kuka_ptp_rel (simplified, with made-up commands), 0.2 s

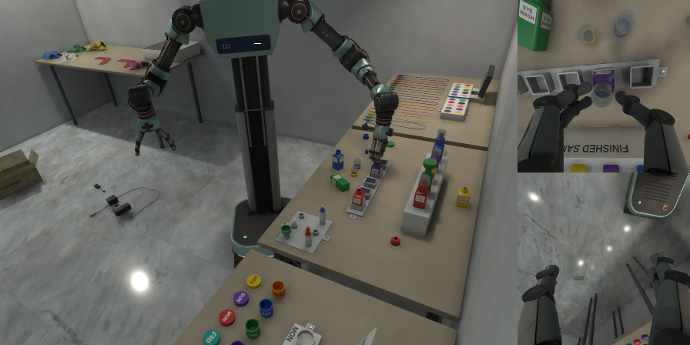R joints 0 37 109 39 -105 -90, 410 -386 222, 0 0 -100, -21 98 0, 126, tips 0 -75 146, 12 74 147, -12 74 147. L joints -4 47 77 51 -76 -49, 394 533 107, 4 -4 -100, -78 63 -6, 33, tips 0 25 145, 12 -25 147, -12 -24 147. Torso joints 901. Base. Camera 1658 141 897, -83 -7 -55, -3 100 -9

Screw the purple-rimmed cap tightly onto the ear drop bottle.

L: PTP_REL {A1 -1.24, A2 0.10, A3 1.78, A4 -1.23, A5 0.82, A6 24.83}
L: GRIP(33.2)
